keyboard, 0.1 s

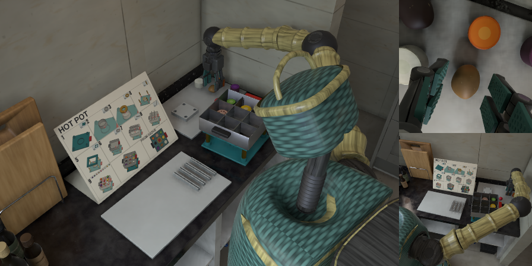R 53 1065 1523, 0 100 0, 79 0 -61, 52. Base. Camera 1121, 0 67 74, 100 1 0

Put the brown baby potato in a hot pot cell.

> f4
